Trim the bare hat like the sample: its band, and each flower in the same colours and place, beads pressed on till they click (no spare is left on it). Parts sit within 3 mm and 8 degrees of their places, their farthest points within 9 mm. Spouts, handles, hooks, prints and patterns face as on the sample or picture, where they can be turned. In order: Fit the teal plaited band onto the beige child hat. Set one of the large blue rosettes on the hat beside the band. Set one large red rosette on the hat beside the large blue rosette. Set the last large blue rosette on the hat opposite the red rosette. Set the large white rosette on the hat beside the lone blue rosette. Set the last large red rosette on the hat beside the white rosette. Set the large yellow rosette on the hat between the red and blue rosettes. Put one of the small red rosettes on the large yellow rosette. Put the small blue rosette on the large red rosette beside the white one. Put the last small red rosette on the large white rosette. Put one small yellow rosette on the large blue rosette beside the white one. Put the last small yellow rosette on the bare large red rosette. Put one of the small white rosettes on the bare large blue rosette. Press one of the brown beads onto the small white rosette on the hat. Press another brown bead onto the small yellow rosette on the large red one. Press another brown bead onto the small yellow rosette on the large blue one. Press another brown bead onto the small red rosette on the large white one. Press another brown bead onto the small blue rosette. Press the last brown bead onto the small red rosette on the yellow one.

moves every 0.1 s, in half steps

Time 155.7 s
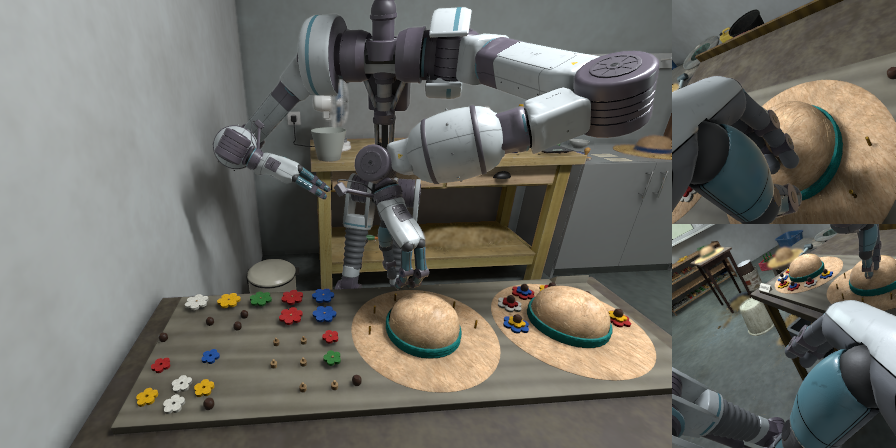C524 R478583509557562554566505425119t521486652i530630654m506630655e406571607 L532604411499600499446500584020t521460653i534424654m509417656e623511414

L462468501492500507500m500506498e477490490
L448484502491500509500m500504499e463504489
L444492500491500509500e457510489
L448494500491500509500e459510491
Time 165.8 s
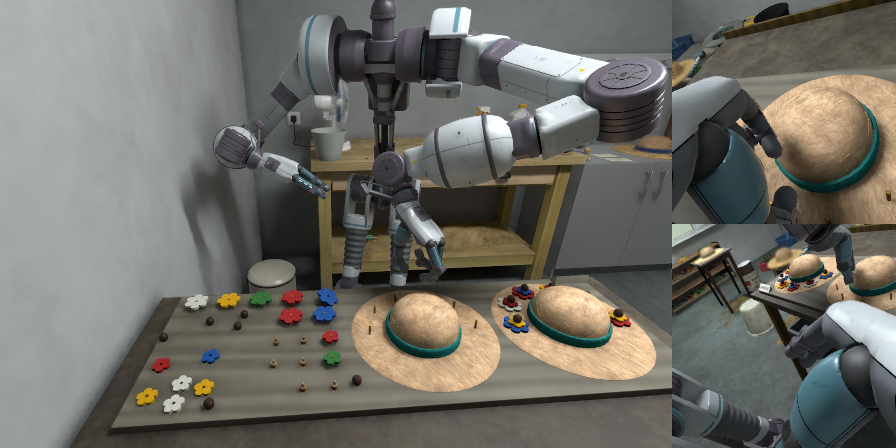C524 R478583509557562554565505425119t521486652i530630654m506630655e407571607 L545609416491599487434503575019t525469634i525414635m509446593e631515417

L615508488e616472552
L612518490e610478556
L604528490e605498567
L579540490500500500500e583520562
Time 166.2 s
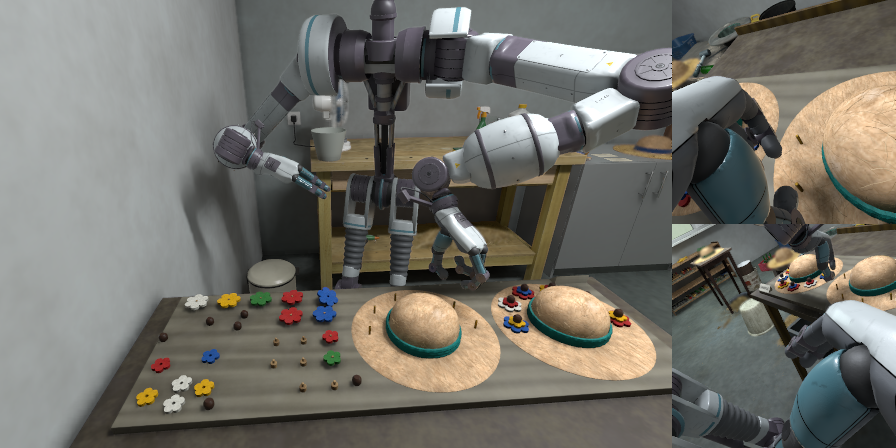C524 R478583509557562554565505425119t521486652i530630654m506630655e407571607 L565612414491599488434504575019t525469634i525414635m509446593e654511429

L554550494
L526538496
hold
hold
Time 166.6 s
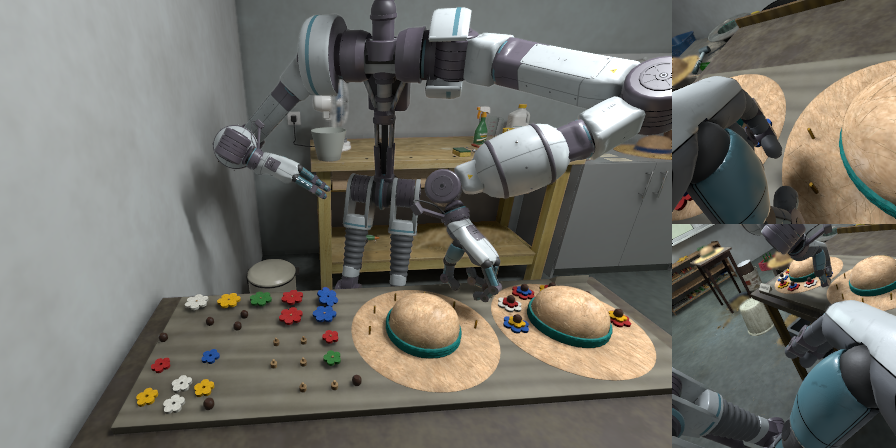C524 R478583509557562554566505425119t521486652i530630654m506630655e406571607 L572619413491599488434503575019t525469634i525414635m509446593e661515435

hold
L500482502t500502500i500499500
L496462500t500503500i500498500
L476446500e493480490
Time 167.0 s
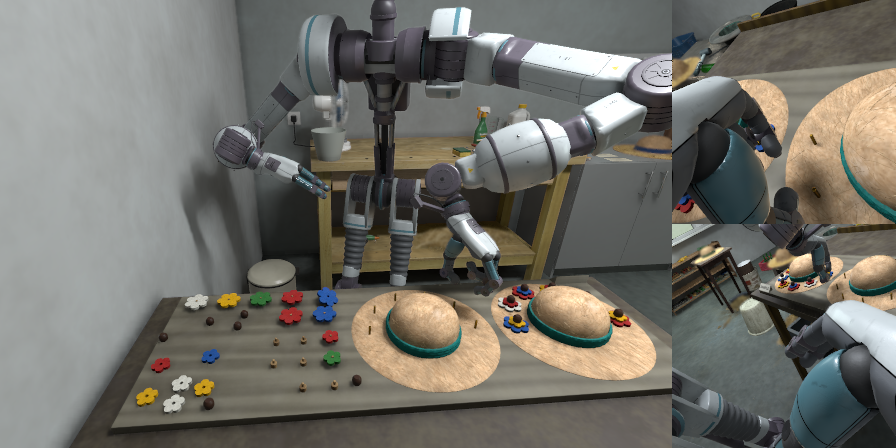C524 R478583509557562554566505425119t521486652i530630654m506630655e406571607 L572614413491599487434504575022t525471634i525412635m509446593e661514435

L450448500500502500500e468484470
L417460496e432498449
L397482493502502500500e407514437
L385494492e391522436
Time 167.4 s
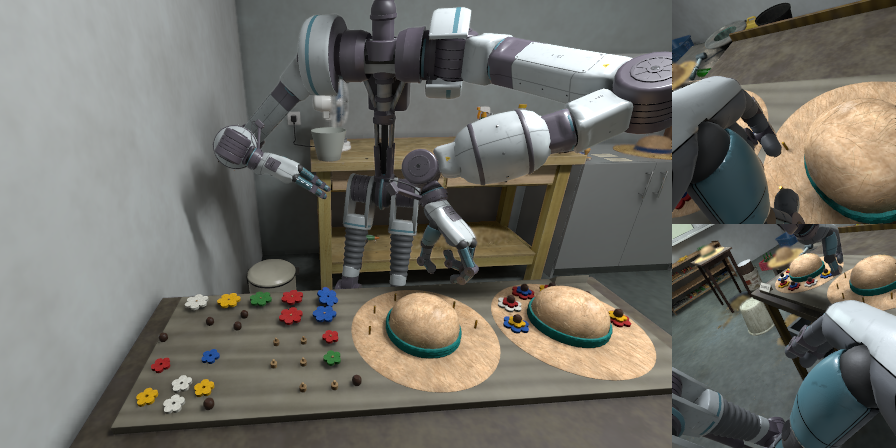C524 R478583509557562554566505425119t521486652i530630654m506630655e406571607 L555608413490599488435503576023t525472634i525412635m509446593e650513427

L383498492502502500500e387524442
L385496492500502500500e388522450
L387500496500502500500e389522458
L385500496500502502500e389522466
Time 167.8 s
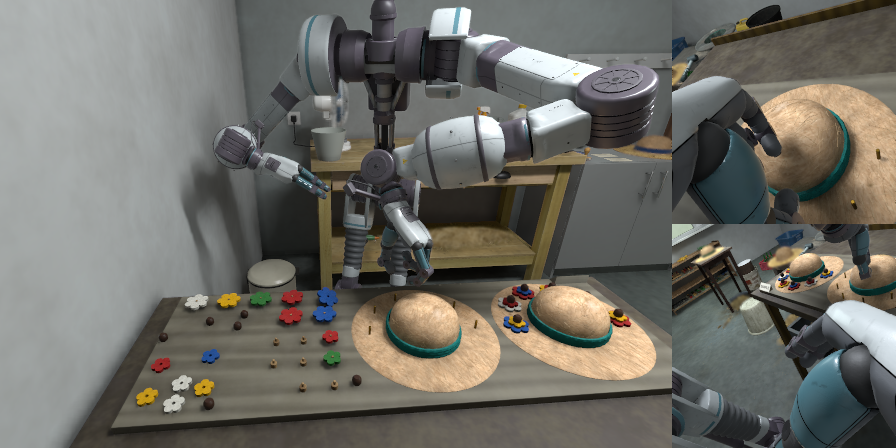C524 R478583509557562554566505425119t521486652i530630654m506630655e406571606 L534607412490599489436502577023t525472634i525412635m509446593e627518416

L385502494e392520472
L387510492500502502500e392522478
L389516494500504502500e395524484
L395532496e399530493
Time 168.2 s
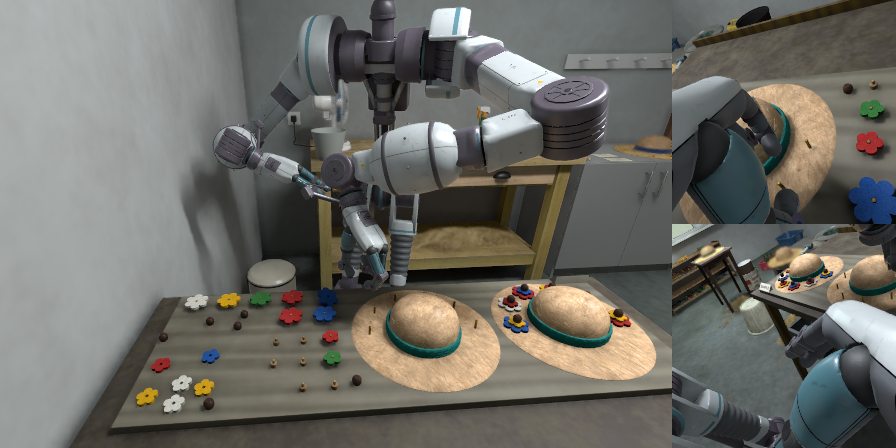C524 R478583509557562554566505425119t521486652i530630654m506630655e406571607 L508610411489599490437501578023t525472634i525412635m509446593e604522411

L408552497e408538501
L436566497500502502500e432542507
L464570499e461540509
L488546499
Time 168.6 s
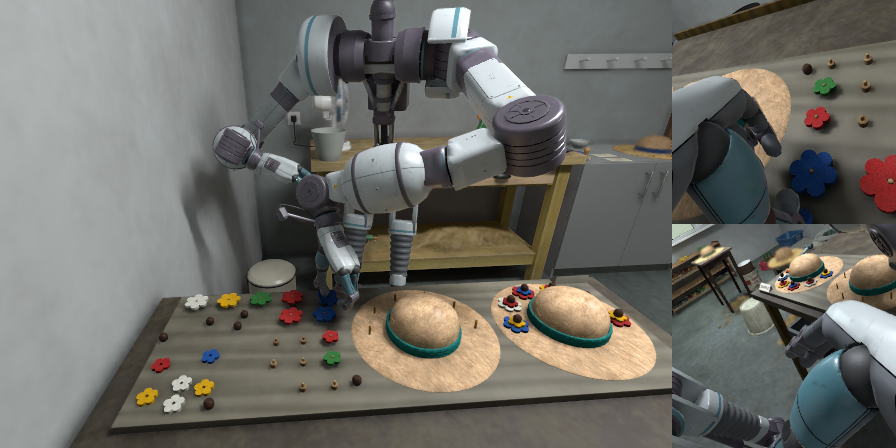C524 R478583509557562554566505425119t521486652i530630654m506630655e406571607 L496621411489599491438501578023t525472634i525412635m509446593e589530412

hold
L502500500
hold
hold
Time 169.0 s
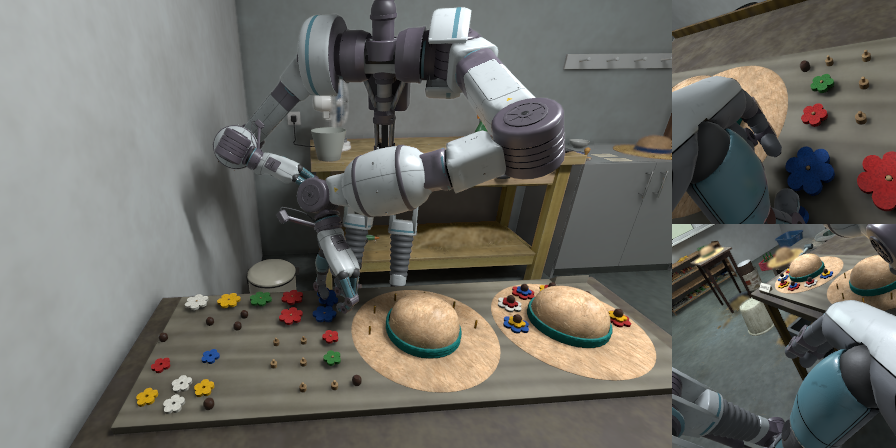C524 R478583509557562554566505425119t521486652i530630654m506630655e406571607 L496623410488599490438501578023t525472634i525412635m509446593e589531412

hold
L489500489
L478502480
L476506478
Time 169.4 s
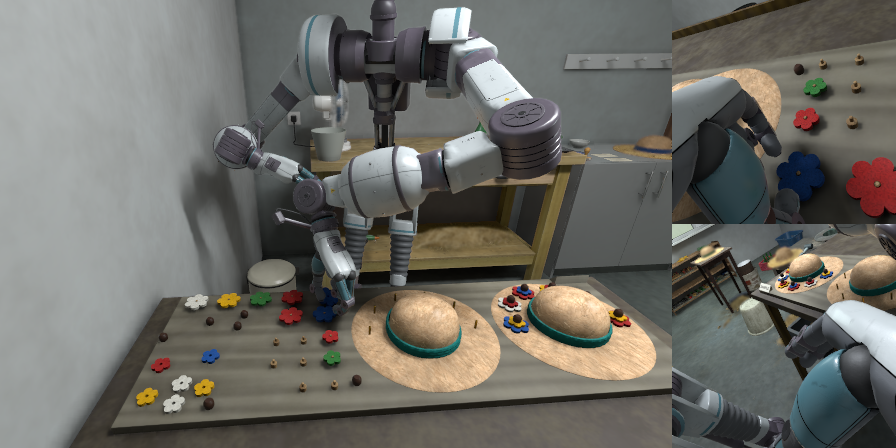C524 R478583509557562554566505425119t521486652i530630654m506630655e406571607 L494623408488599490438501579023t525472634i525412635m509446593e588531412

L483512483
L491514491
L496514496
L500516500
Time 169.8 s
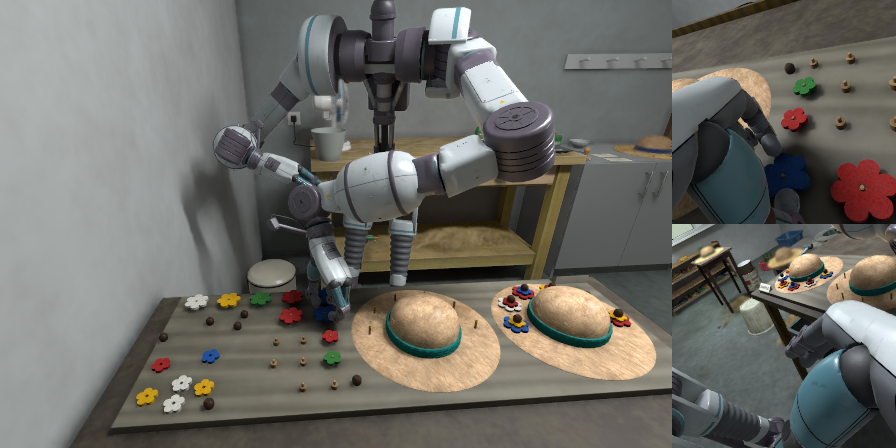C524 R478583509557562554566505425119t521486652i530630654m506630655e406571607 L491626406489599490438501578023t525472634i525412635m509446593e586533413

L500518500e494504502
L500518500
L500516498
hold
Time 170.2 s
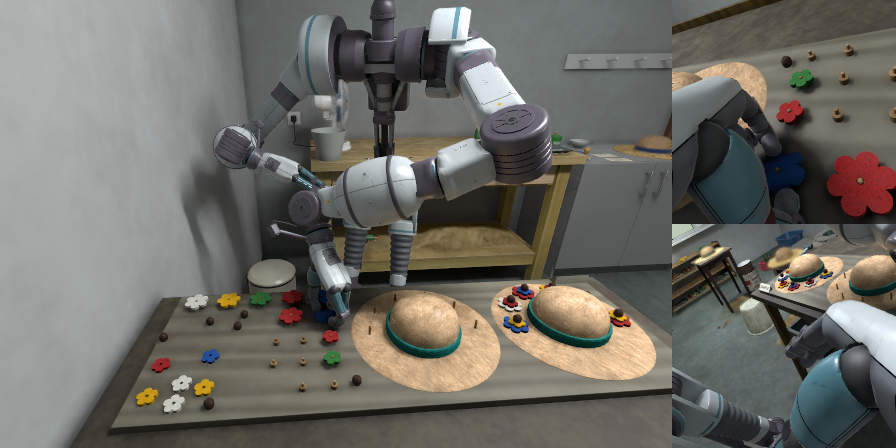C524 R478583509557562554566505425119t521486652i530630654m506630655e406571607 L491630406488599490438501579023t525472633i525412635m509446593e585534413

hold
Lt499500500
L500502500
Lt499498500i500502500
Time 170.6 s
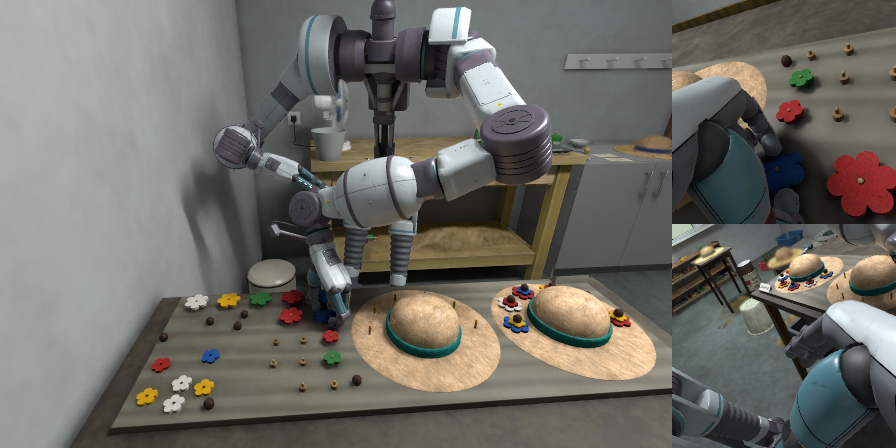C524 R478583509557562554566505425119t521486652i530630654m506630655e406571607 L491630406488599490438501578023t524472633i525412635m509446593e585534413

Li500502499
Lt500497499i500503499m500500497
Lt500497499m500501496
hold
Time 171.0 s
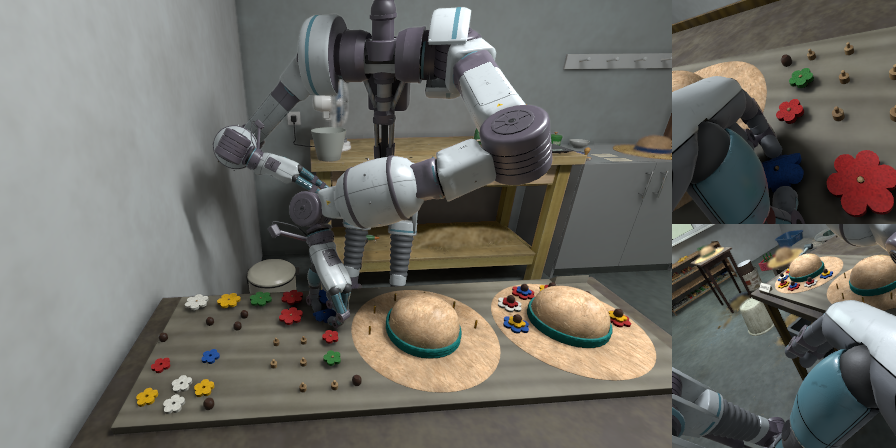C524 R478583509557562554566505425119t521486652i530630654m506630655e406571607 L492630406488599490438501578019t524470633i525414635m509446590e585534413

L500494498t500498500i500502500m500500496
L500484500m500500496
L500472500
L500466500t500499500m500499498
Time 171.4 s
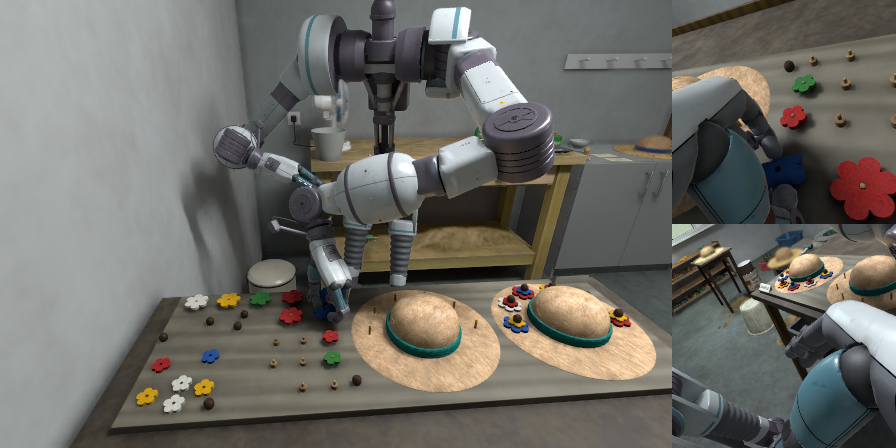C524 R478583509557562554566505425119t521486652i530630654m506630655e406571607 L492626406488599490438501578016t524468633i526416635m509447585e585533413

L500476500t500499500i500501500
L500490500m500499500
Lm500500501e494494496
Lm500500502
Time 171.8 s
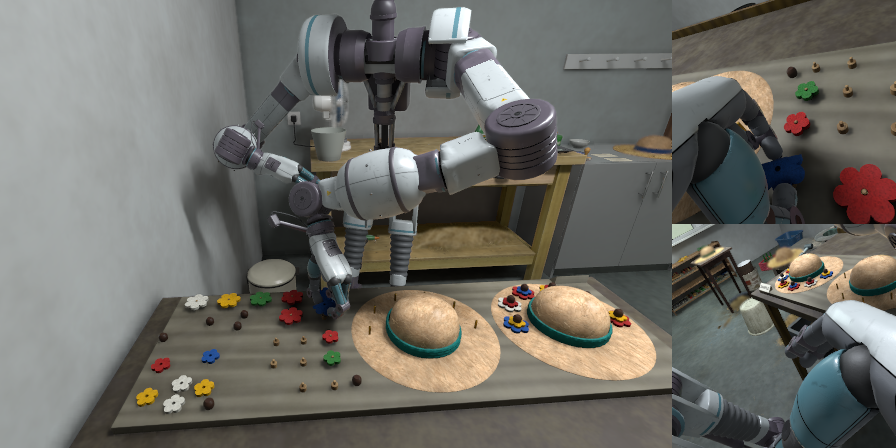C524 R478583509557562554566505425119t521486652i530630654m506630655e406571607 L492624406488599490438501578016t524467633i526417635m509446585e586532412

Li500499500m500500502
L500496500t500501500m500500503
L500476500
L502454500m500500502
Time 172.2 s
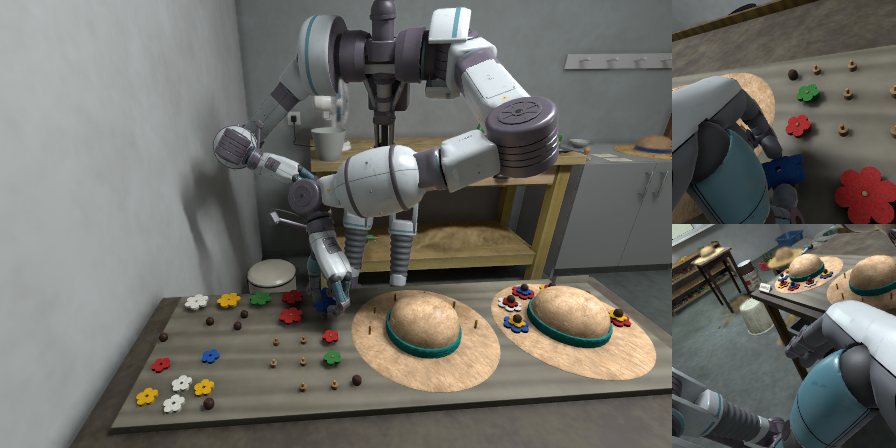C524 R478583509557562554566505425119t521486652i530630654m506630655e406571607 L492621406488599490438501579017t525468633i526416635m509446588e586531412

L512430501m500500502e519462491
L530424504e533456490
L561434506500498498500e562458492
L589460508e584472500
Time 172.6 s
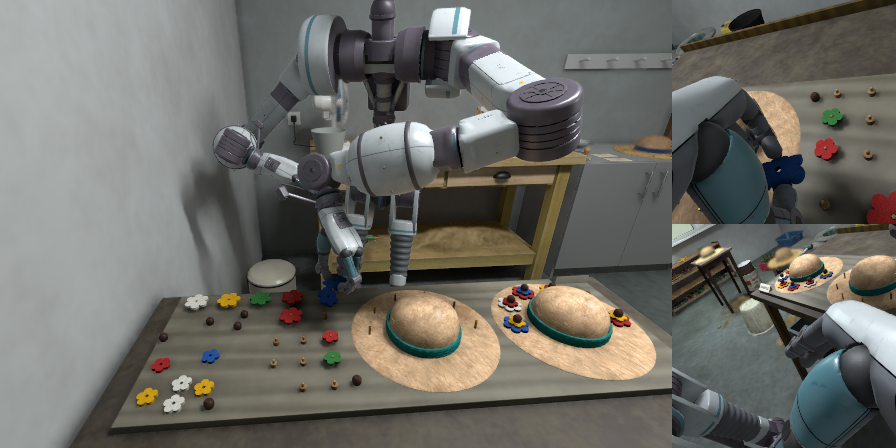C524 R478583509557562554566505425119t521486652i530630654m506630655e407571607 L500607407489599489438501578017t525468633i526416635m509446590e593523410

L607478508e601478507
L611488508502498500500e607480512
L611496510m500500501e606482518
L609500510500496500500e606484524
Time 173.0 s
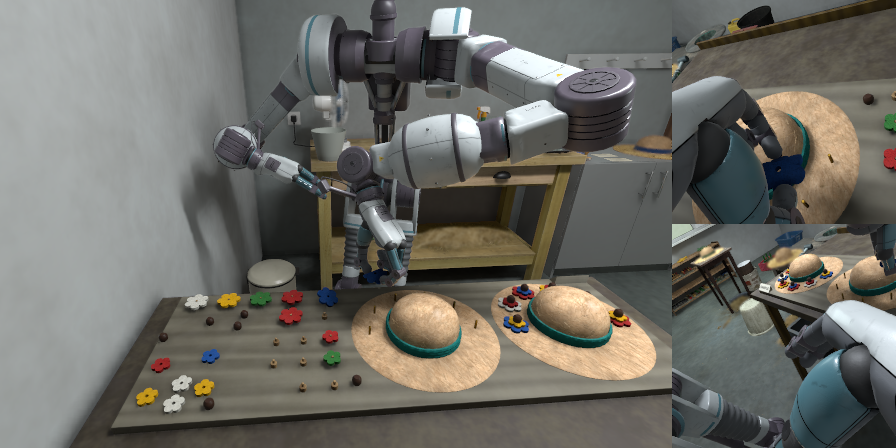C524 R478583509557562554565505425119t521486652i530630654m506630655e407571607 L522605408489599490437501578017t525468633i526416635m509446590e615519412

L609500510e604482530
L609502512e605482534
L611502512e607480540
L611502510502498498500e606482546
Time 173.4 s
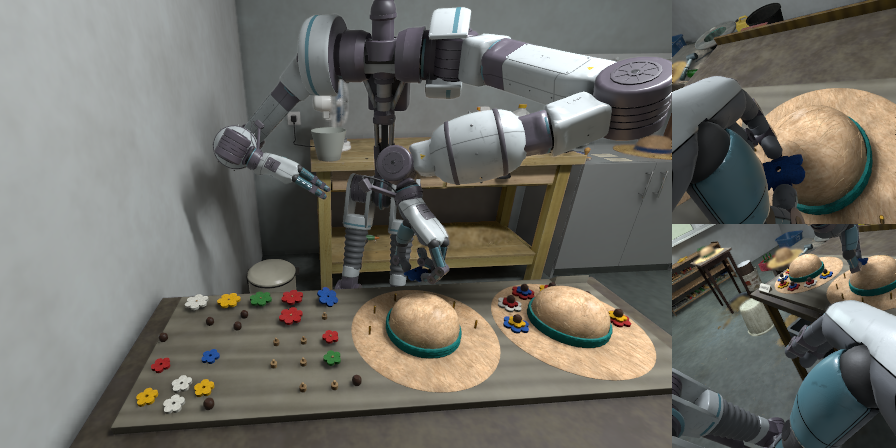C524 R478583509557562554565505425119t521486652i530630654m506630655e407571607 L545605411489599489436501577017t525468633i526416635m509446591e636515419

L609506508e604482555
L607514508500498500500e601484561
L601530509500498500500e591492562
L591546507e572502555
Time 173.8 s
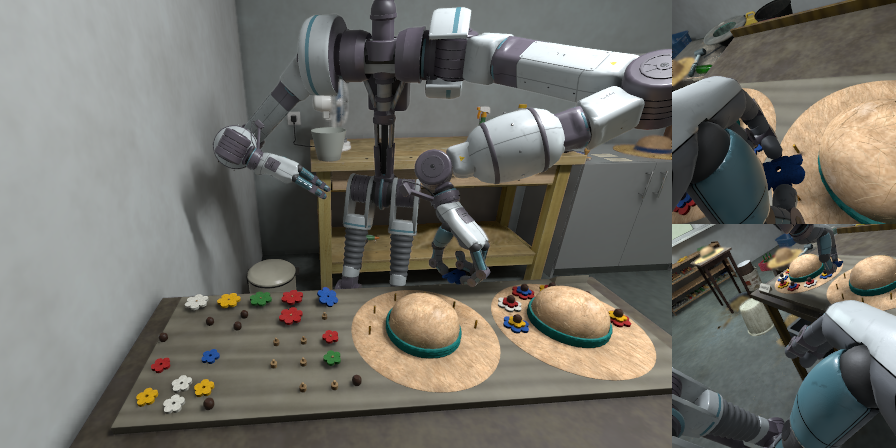C524 R478583509557562554565505425119t521486652i530630654m506630655e407571607 L566610412489599489435501576017t525468633i526416635m509446591e657512431

L563558505500498500500e541512535
L536560503e515518517
L512540501
L504516500
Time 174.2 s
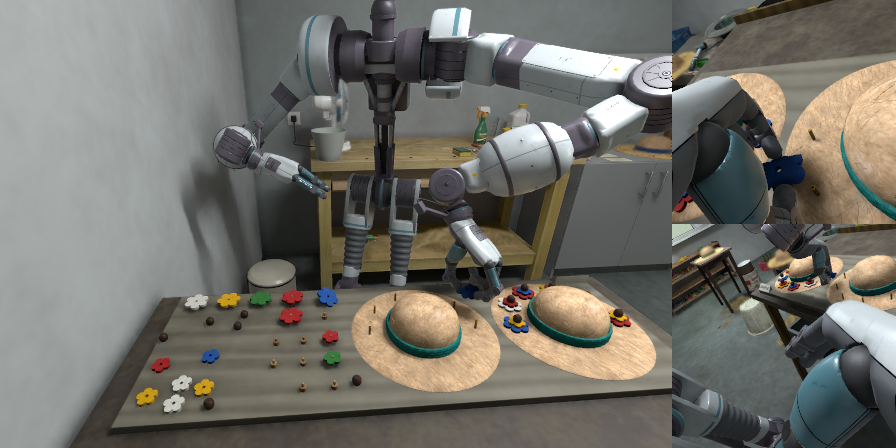C524 R478583509557562554566505425119t521486652i530630654m506630655e406571607 L573619413489599489435501576017t525468633i526416635m509446591e663514436

hold
hold
L488506501498496502500
L474512500496494504500
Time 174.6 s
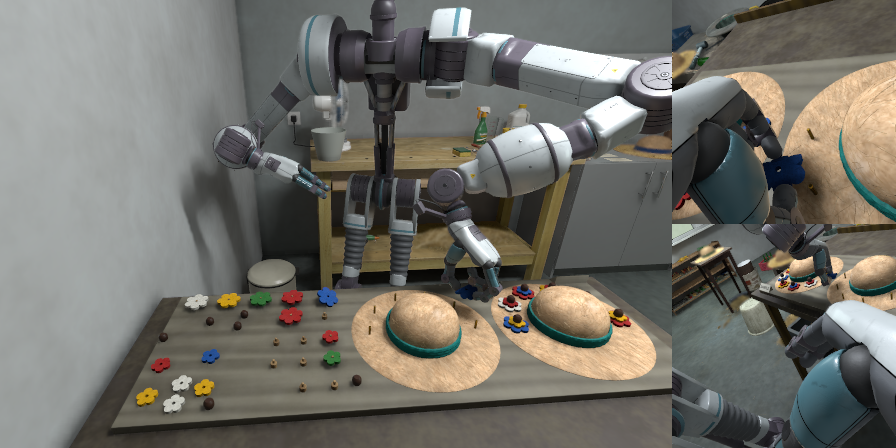C524 R478583510557562554566505425119t521486652i530630654m506630655e406571607 L572620413488599488433501575017t525468633i526416635m509446591e662515436

L466516500496494504500
L468514500496494504500
L476516500496494504500
L488518499496496504500e483510491
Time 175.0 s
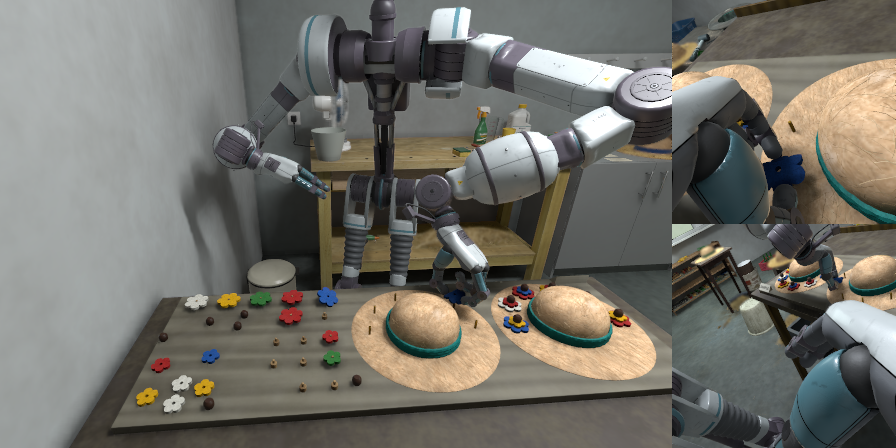C524 R478583509557562554566505425119t521486652i530630654m506630655e406571607 L566623413486598485430501572017t525468633i526416635m509446591e656520433

L498518498
L504514496
L506510498
L504506500e509512509
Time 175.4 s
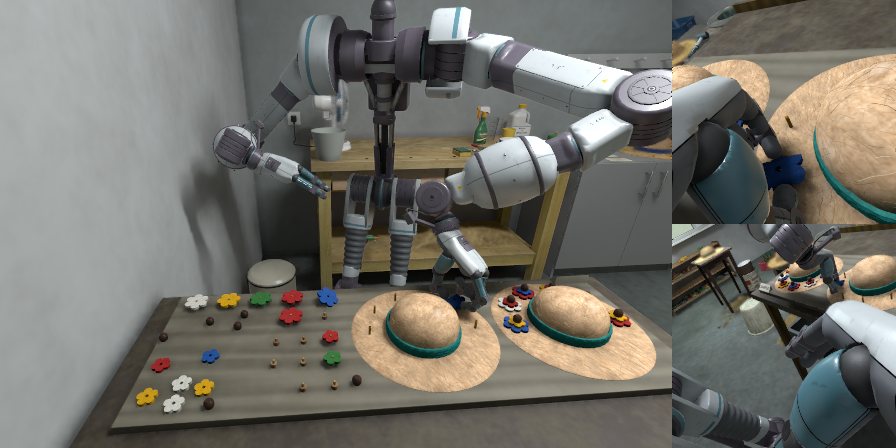C524 R478583509557562554566505425119t521486652i530630654m506630655e406571607 L566626412485598485430501572017t525468633i526416635m509446591e655521432

L502504500e511518513
L502506500e511518513
Le507510508
L500504500
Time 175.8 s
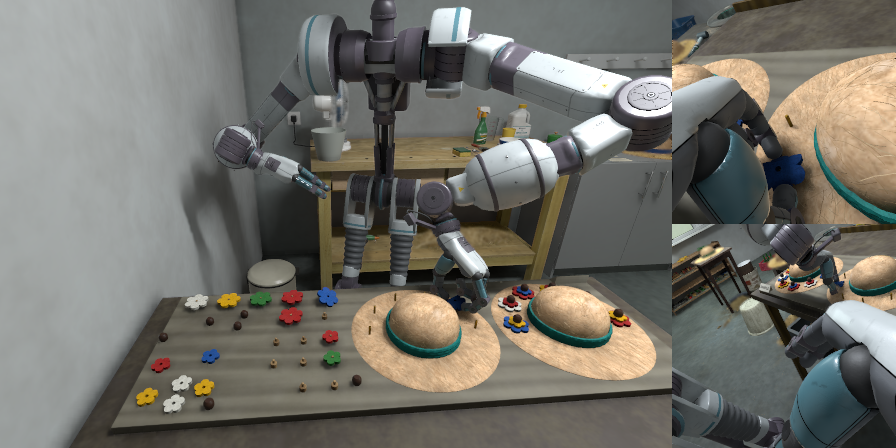C524 R478583509557562554566505425119t521486652i530630654m506630655e406571607 L567627412485598485430501572017t525468633i526416635m509446591e657523434

hold
hold
hold
hold
Lt499502501i499498501
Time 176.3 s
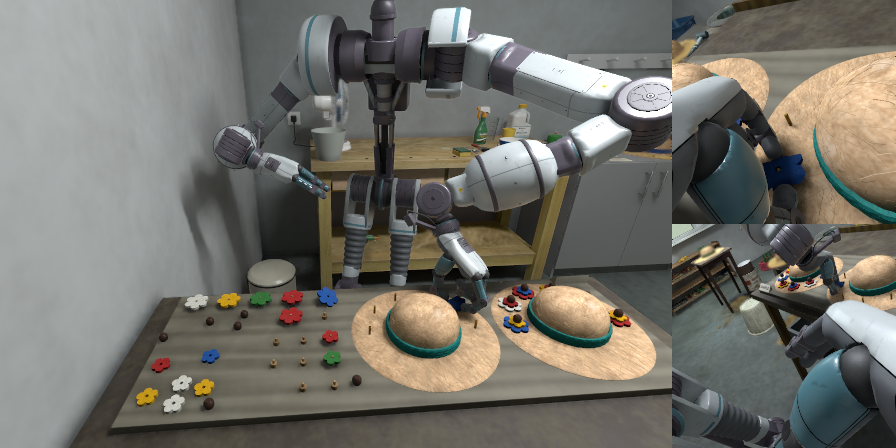C524 R478583509557562554566505425119t521486652i530630654m506630655e406571607 L566627412485598485430501572017t525468633i526416635m509446591e657524435

Lt499506502i499494502m500500501
Lt499509502i498491502m500500502
Lt500507502
hold
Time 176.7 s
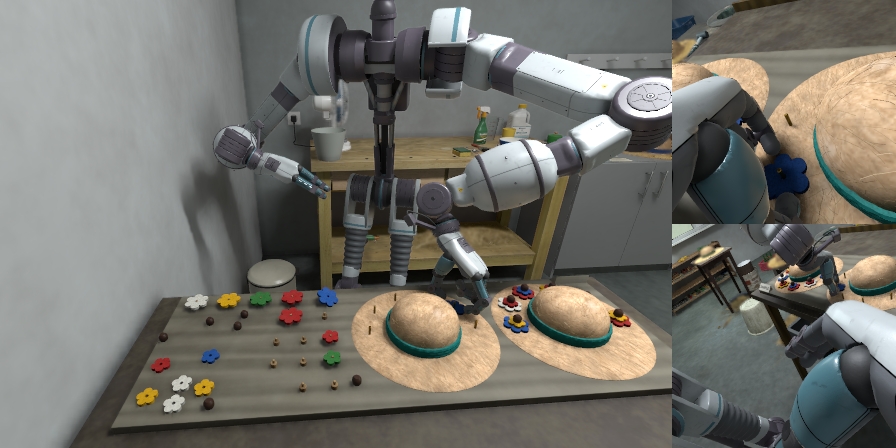C524 R478583509557562554566505425119t521486652i530630654m506630655e406571607 L566627412485598485430501572028t524475635i524408637m509446592e657524435

Li500499500
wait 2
L500482500t500499499i500501500
L500460500500502500500t500496499i500504499m500500498
L500438500502516500500t500499500i500501500m499500500
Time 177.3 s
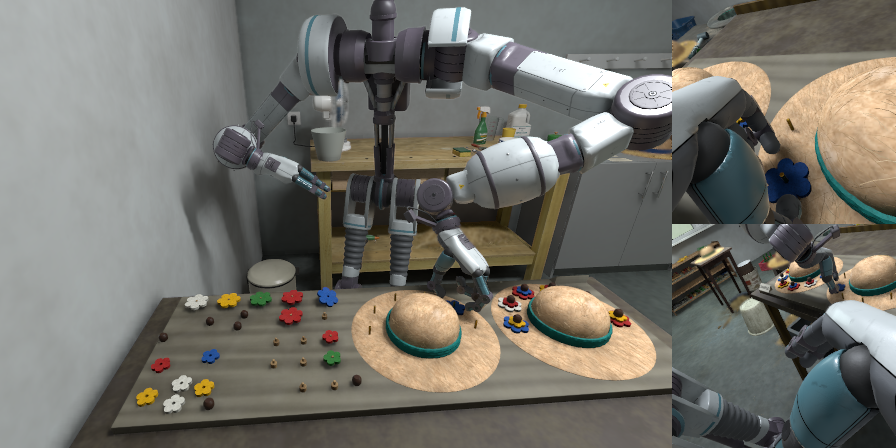C524 R478583509557562554566505425119t521486652i530630654m506630655e406571607 L566623412485598485430501572029t524476635i524408637m509446592e658522435

L498428500502530500500t500496499i500503499m500500498e539448519
L480428497502536500500t501495499i501505499m500500496e529448512
L458438495500538498500t501494498i501506498e508462497
L435456493500538498500t500503499i500497499m500500503e487478483
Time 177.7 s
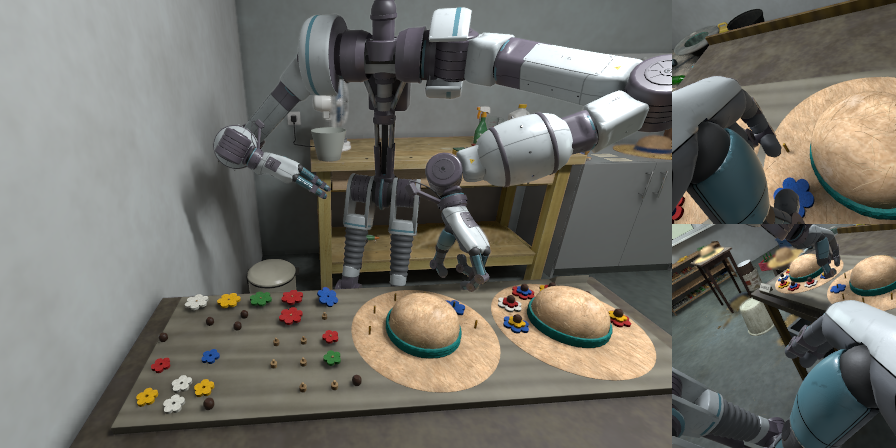C524 R478583510557562554566505425119t521486652i530630654m506630655e406571607 L562609412483598489449501586021t525471634i525413635m509446588e663513437

L423474490502538498500e472486472
L415486488502538500500m500500504e461490467
L415490486500540500500e457492467
L417496488500540500500e457494467
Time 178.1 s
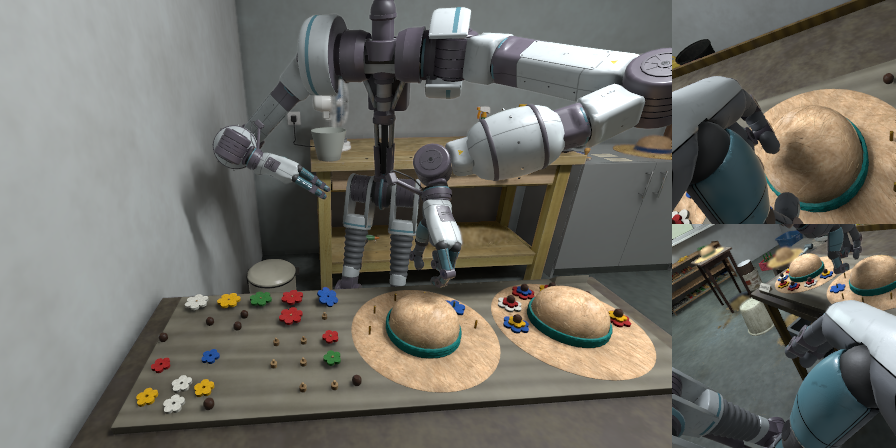C524 R478583509557562554566505425119t521486652i530630654m506630655e406571607 L546605410483598494474501597029t524476634i525408635m509446593e656511430

L417498488500538500500e456494469
L415500490500538500500e454494469
L413498488500538500500e452490469
L415504490500538500500e450492470
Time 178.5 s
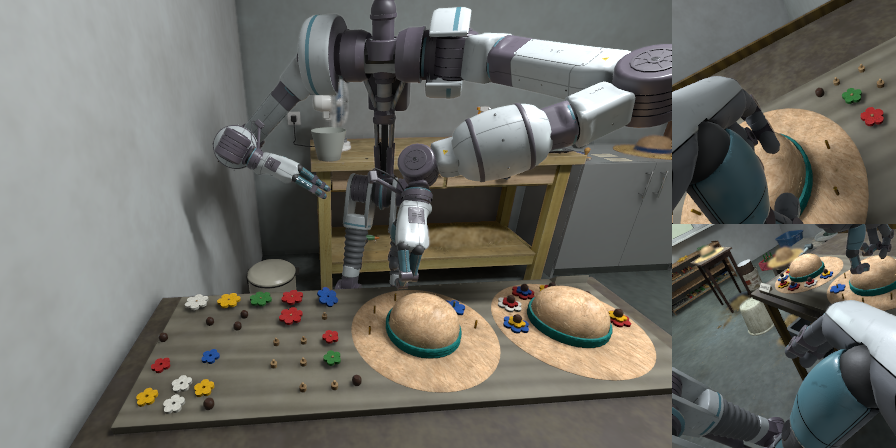C524 R478583509557562554566505425119t521486652i530630654m506630655e406571607 L529605408483599499501501600029t524476634i525407635m509446593e646509424

L415502488500538500500e450490470
L417500488500538500500e448488472
L415500488500538500500e446488472
L415500488500540500500e444486474
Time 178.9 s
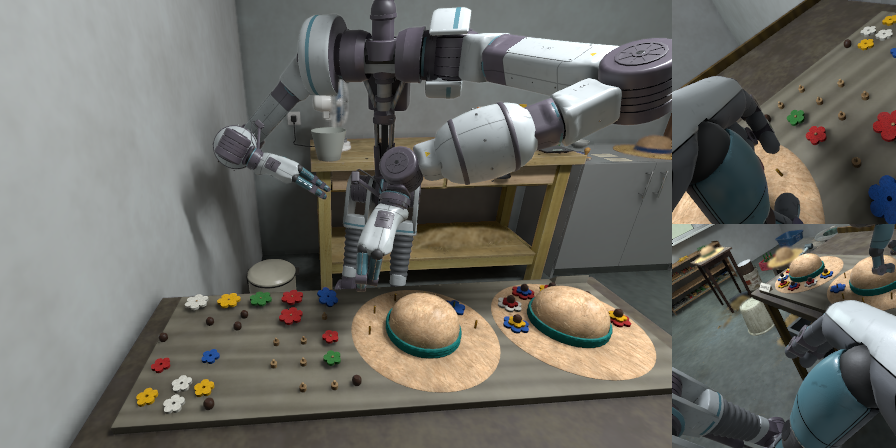C524 R478583509557562554566505425119t521486652i530630654m506630655e406571607 L511605406485599503528501596029t524476634i525407635m509446593e634507417

L415504488500540500500e440486474
L415506488500538500500e438486474
L415512490500538502500e434490477
L419522490500538502500e430494479
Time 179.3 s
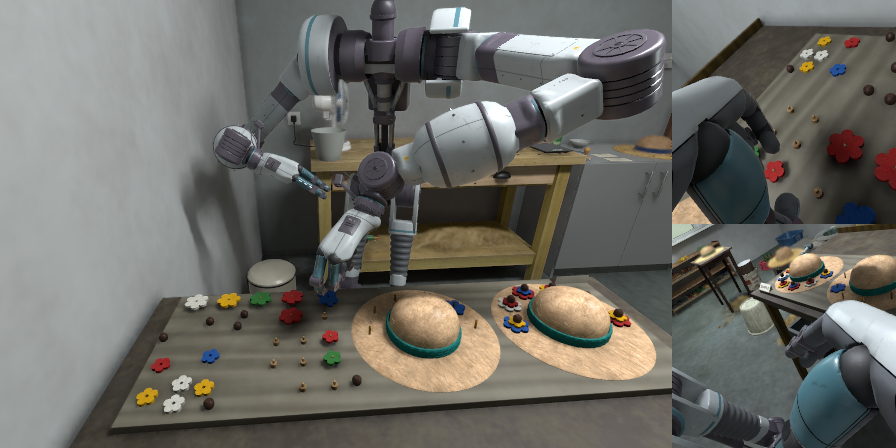C524 R478583509557562554566505425119t521486652i530630654m506630655e406571607 L494606404487599507553501585029t524476634i525407635m509446593e621504412

L423534490498538500500e428498481
L433550491498538500500e431508485
L445562492500538500500e435514489
L466570494500534502500e449518492
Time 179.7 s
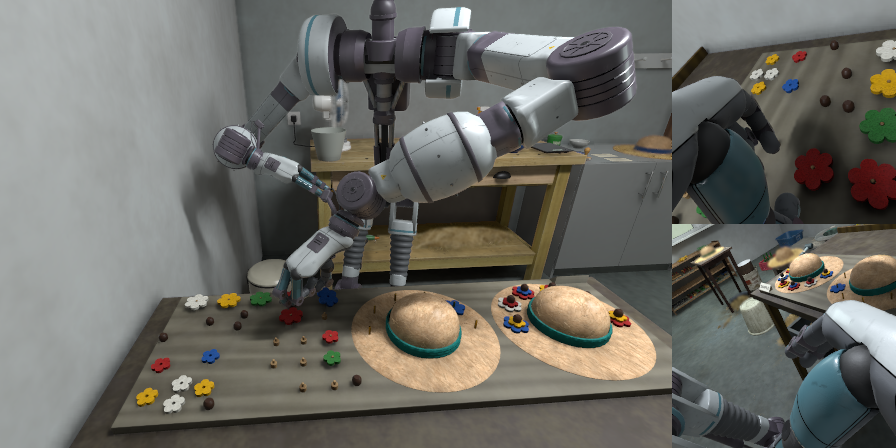C524 R478583509557562554566505425119t521486652i530630654m506630655e406571607 L481614403490599509572501570029t524476634i525407635m509446593e606504408

L480568497500528502500
L494546498
L500516498500506500500
L502502500
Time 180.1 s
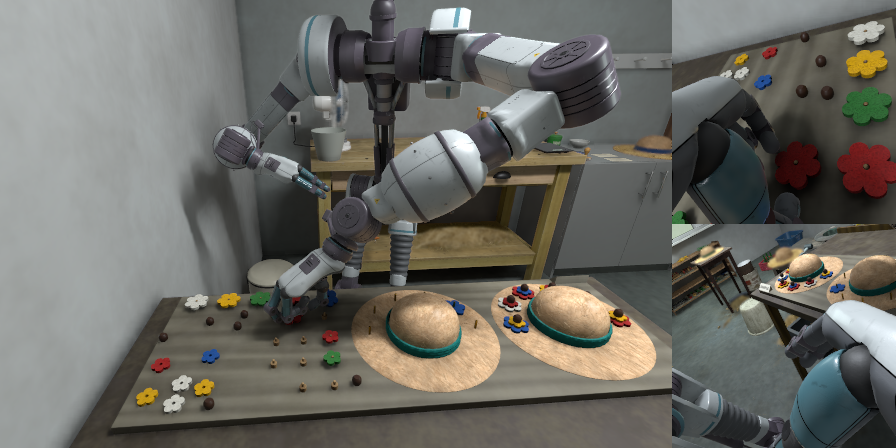C524 R478583509557562554566505425119t521486652i530630654m506630655e406571607 L477625402491599510582501557029t524476634i525407635m509446593e601507408

hold
hold
hold
L488500503t500497500i500503500
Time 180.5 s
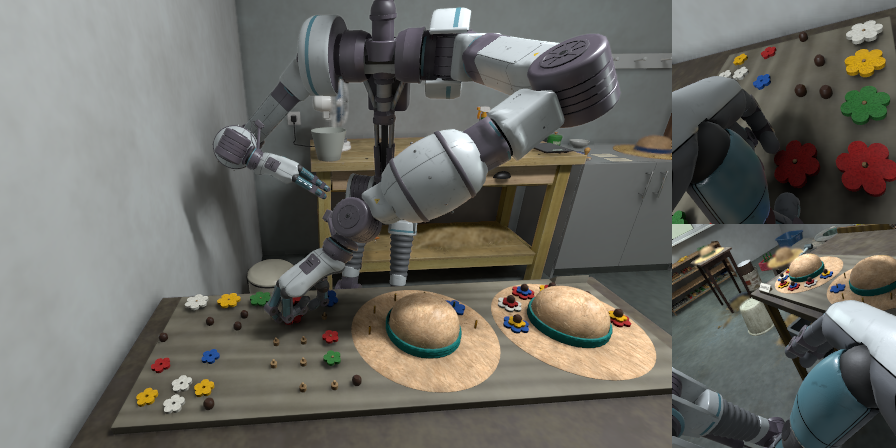C524 R478583509557562554566505425119t521486652i530630654m506630655e406571607 L477625403491599510582501557029t524476634i525407635m509446593e600507408

L478500506t500499500i500502500
L473500508t501495499i501506499m500500497
L476502506t500499500i500502500m499500500
L486506505t500498499i500502499m500500501
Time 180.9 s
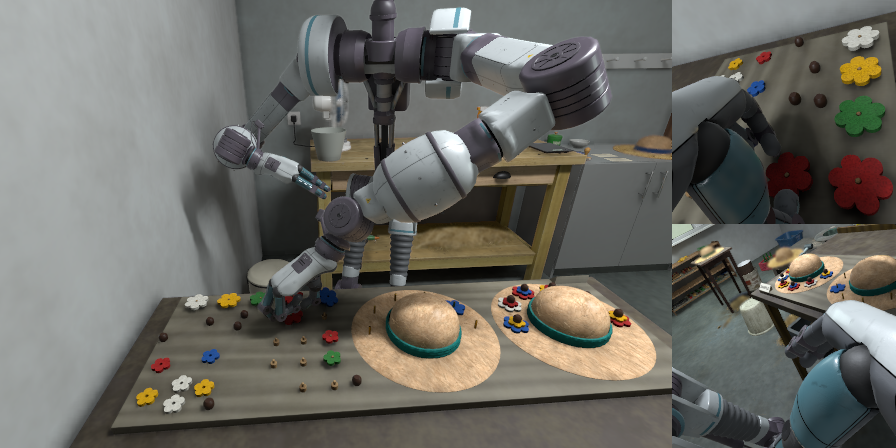C524 R478583509557562554566505425119t521486652i530630654m506630655e406571607 L473625404491599510582501557023t524472633i525412635m508446591e597508407

L496510502t499500500i500499500
L502516500
L502520500
L500520500
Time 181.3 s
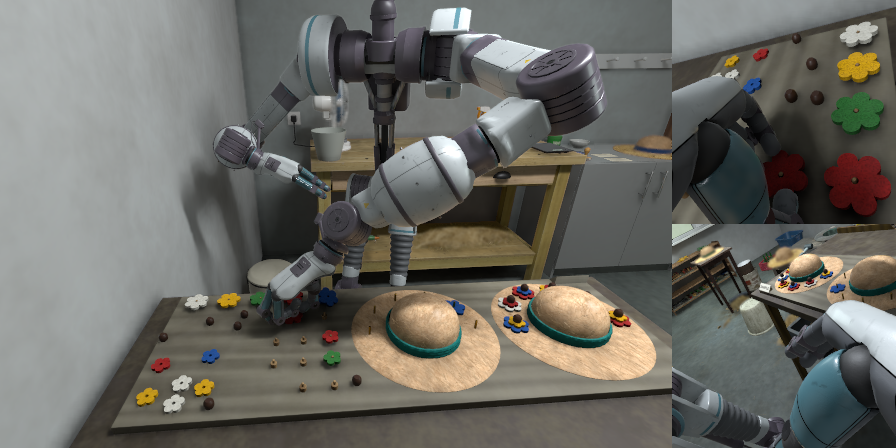C524 R478583509557562554566505425119t521486652i530630654m506630655e406571607 L473628404491599510582501557023t524472633i525411635m509446593e596511408

L498516500
L500510500
Lt501500500e500504502
hold
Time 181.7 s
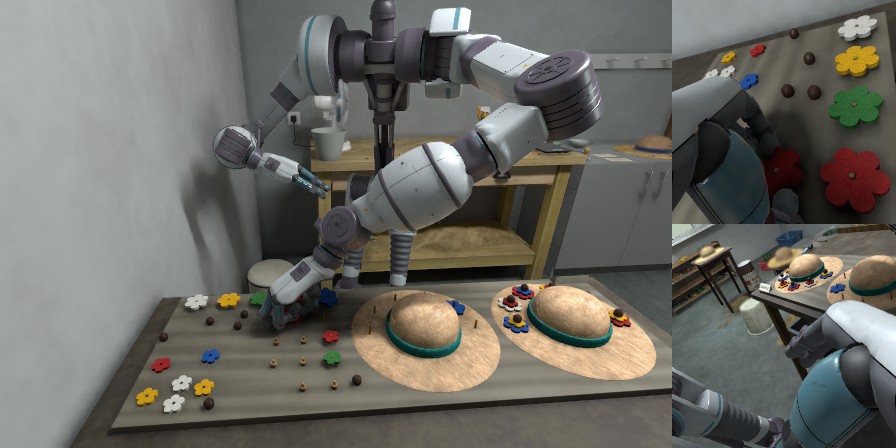C524 R478583509557562554566505425119t521486652i530630654m506630655e406571607 L472630404491599510582501557023t524472633i525411635m509446593e596512408

hold
L500502500
Lt500499501i500501501
Lt500500501i500500501
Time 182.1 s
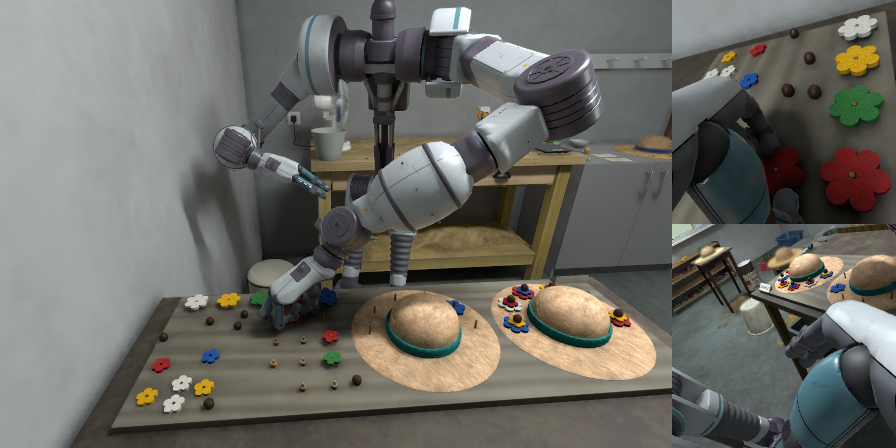C524 R478583509557562554566505425119t521486652i530630654m506630655e406571607 L472630404491599510582501557023t524472633i525411635m509446593e596512408

Lt500498500i500502500m500500498
Lt500497499i500503499m500501496
hold
L500494500t500497500m500500496
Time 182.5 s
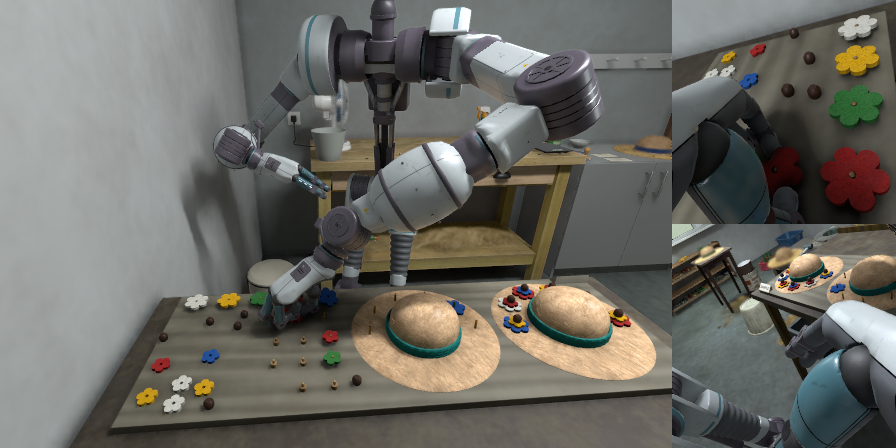C524 R478583509557562554566505425119t521486652i530630654m506630655e406571607 L472630404491599510582501557020t524470633i525414635m509446590e596512408

L500484500i500501500m500500496
L498472500t500498500i500501500m500500496e502478498
L500468500m500500497e502472496
L500474500t500501500i500500501m500499507e502478498
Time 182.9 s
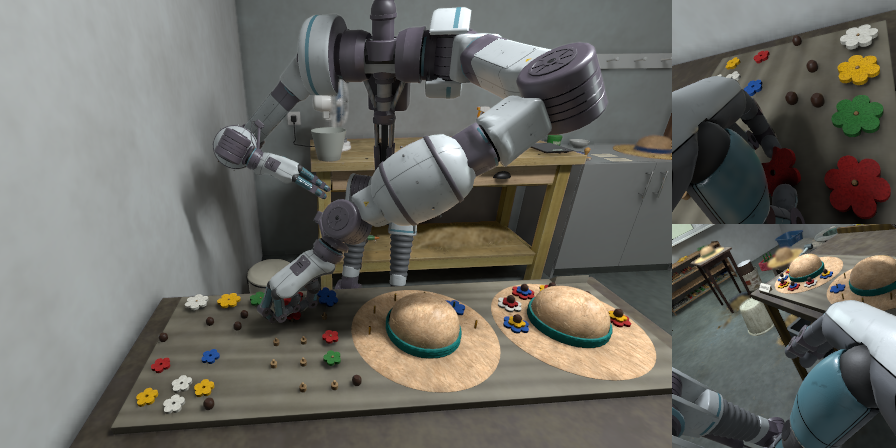C524 R478583509557562554566505425119t521486652i530630654m506630655e406571607 L472625404491599510582502557017t524468633i525415634m509446585e596509408

Lt499500500i500501500m500499507e500492498
Lt500499500i500502500m500500503
Lm500500497
L498496498498498500500
